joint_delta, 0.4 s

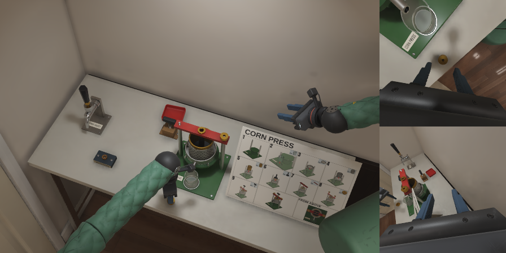R joints 101 51 -128 123 10 -34 -89, 753 -141 1137, 69 45 -57, 54 -84 -1, 44. L joints 43 54 -68 107 59 -81 136, 661 302 896, 0 0 -100, -100 9 0, 54. Torso joints 903. Base. Camera -145 404 2482, 56 -12 -82, -23 -97 -1

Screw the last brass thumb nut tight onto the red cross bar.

L501499495495500506499500 B500500500
